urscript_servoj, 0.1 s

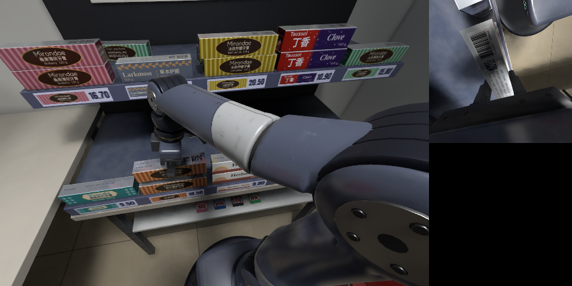R joints -32 4 93 8 78 -59, 334 210 94, 0 16 -99, -100 0 0, 39. Torso joints 232. Base. Head -10 46. Camera 20 140 493, 69 -12 -72, -17 -99 0
servoj([-0.5642, 0.0684, 1.6294, 0.1401, 1.3611, -1.0252])
rq_move(164)
set_torso([0.232])
set_base([0.000, 0.000, 0.0000])
set_head([-0.1705, 0.7992])

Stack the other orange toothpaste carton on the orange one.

servoj([-0.5594, 0.0705, 1.6734, 0.1574, 1.3087, -1.0441])
rq_move(253)
